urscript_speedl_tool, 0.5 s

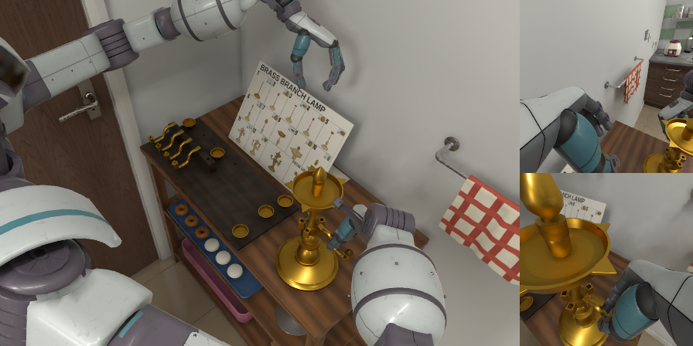R 187 922 618, -46 89 3, 50 24 83, 0, tips 21 45 153, 24 72 155, 9 56 79. L 139 671 923, -3 90 -44, -100 0 6, 42, tips 22 -27 153, 34 -90 155, 9 -89 154. Base. Camera 1117, 0 74 67, 100 0 0

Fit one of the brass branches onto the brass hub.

speedl(in_tool([0.000, 0.000, 0.000, 0.00, 0.00, 0.00]), a=5) # right
rq_move(235) # right
set_thumb([-0.003, -0.026, 0.003]) # right
set_index([-0.004, 0.024, 0.002]) # right
set_middle([0.000, -0.002, 0.007]) # right
speedl(in_tool([0.000, 0.000, 0.000, 0.00, 0.00, 0.00]), a=5) # left
rq_move(165) # left
set_thumb([0.000, 0.000, 0.000]) # left
set_index([0.000, 0.000, 0.000]) # left
set_middle([0.000, 0.000, 0.000]) # left
set_base([0.000, 0.000, 0.000])
